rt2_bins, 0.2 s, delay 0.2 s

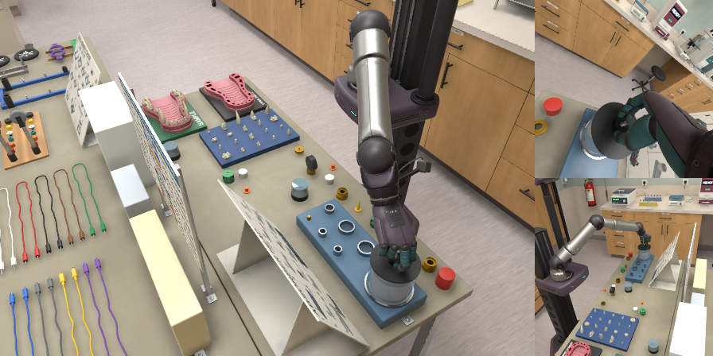R 361 644 162, -3 2 -100, 10 100 2, 23, tips 15 27 125, 23 65 125, 6 66 125, -10 42 56, -22 42 51. Base. Camera 792 1080 923, -23 -70 -67, -94 35 -5

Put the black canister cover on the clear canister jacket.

0 128 128 137 128 128 128 142 128 121 128 128 136 128 128 136 128 128 127 130 128 127 129 128 128 128
